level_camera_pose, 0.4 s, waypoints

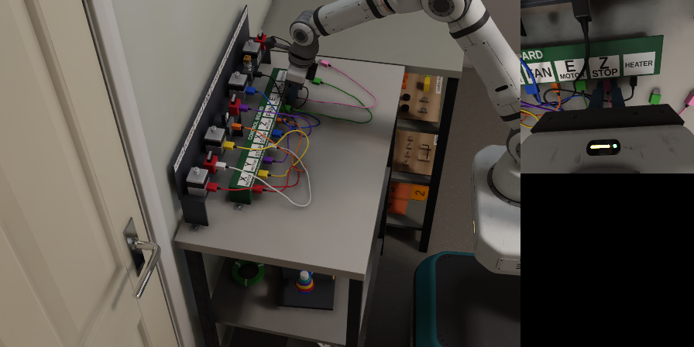R 14 1279 1462, -18 98 4, 25 0 97, 13. Base. Camera 1314, -4 73 68, 100 6 0
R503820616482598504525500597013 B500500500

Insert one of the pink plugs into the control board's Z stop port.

R499820617480598506525500597000
